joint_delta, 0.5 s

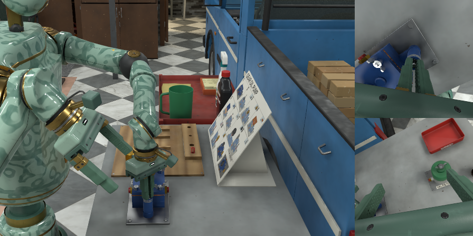R joints -5 61 53 141 121 -127 -98, 352 -431 345, 68 -2 -73, -15 -98 -12, 110. L joints 89 -12 -107 74 -118 87 15, 395 -121 75, 2 1 -100, -73 -68 -2, 7. Torso joints 379. Base. Camera 438 -1152 763, 3 91 -40, 100 -3 1

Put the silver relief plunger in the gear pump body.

R500500500499500500499500 L499500500500500500500510
